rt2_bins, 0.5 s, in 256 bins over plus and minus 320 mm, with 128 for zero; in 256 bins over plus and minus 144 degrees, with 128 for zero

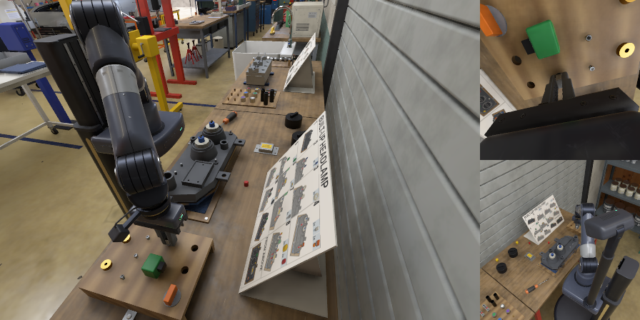R 394 -444 926, 0 0 -100, -100 3 0, 11. Base. Camera 649 -701 1417, -20 76 -63, 97 23 -3

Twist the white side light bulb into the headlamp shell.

0 127 134 150 128 128 131 255 128 128 128
